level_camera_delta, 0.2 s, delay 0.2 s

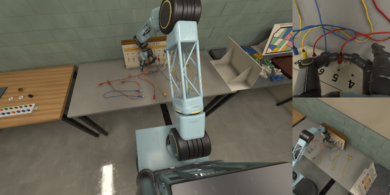R 37 700 821, 29 95 11, -92 31 -24, 7, tips 0 -18 157, 30 98 175, 0 12 159, -30 95 177. Base. Camera 781, 0 85 53, 100 0 0

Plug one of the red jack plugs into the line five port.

R498501508500500500493t500511495i500500500m500482489r500500500 B500500500
